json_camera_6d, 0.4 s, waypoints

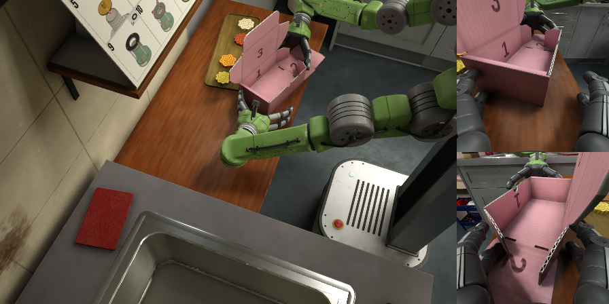R 194 -297 1337, -34 92 -20, -93 -30 18, 117, tips 19 -72 147, 18 62 148, -18 61 147, -18 -57 147. L 115 -146 1244, 39 -58 72, 91 35 -21, 126, tips 19 80 143, 18 -84 141, -18 -79 143, -18 79 143. Base. Camera 1831, 0 -53 -85
{"right": {"position": [0.194, -0.297, 1.337], "rotation": [-0.108, -0.251, -0.962, -0.935, -0.304, 0.184], "gripper": 0.117, "thumb": [0.019, -0.072, 0.147], "index": [0.018, 0.062, 0.148], "middle": [-0.018, 0.061, 0.147], "ring": [-0.018, -0.057, 0.147]}, "left": {"position": [0.115, -0.146, 1.244], "rotation": [0.127, -0.741, -0.660, 0.914, 0.346, -0.212], "gripper": 0.126, "thumb": [0.019, 0.080, 0.143], "index": [0.018, -0.084, 0.141], "middle": [-0.018, -0.079, 0.143], "ring": [-0.018, 0.079, 0.143]}, "base": [0.000, 0.000, 0.000]}

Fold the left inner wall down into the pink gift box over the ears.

{"right": {"position": [0.194, -0.296, 1.336], "rotation": [-0.106, -0.252, -0.962, -0.935, -0.305, 0.183], "gripper": 0.120, "thumb": [0.019, -0.076, 0.146], "index": [0.018, 0.061, 0.149], "middle": [-0.018, 0.062, 0.147], "ring": [-0.018, -0.053, 0.147]}, "left": {"position": [0.127, -0.167, 1.258], "rotation": [0.129, -0.740, -0.660, 0.910, 0.352, -0.218], "gripper": 0.126, "thumb": [0.019, 0.081, 0.143], "index": [0.018, -0.075, 0.145], "middle": [-0.018, -0.080, 0.143], "ring": [-0.018, 0.080, 0.143]}, "base": [0.000, 0.000, 0.000]}
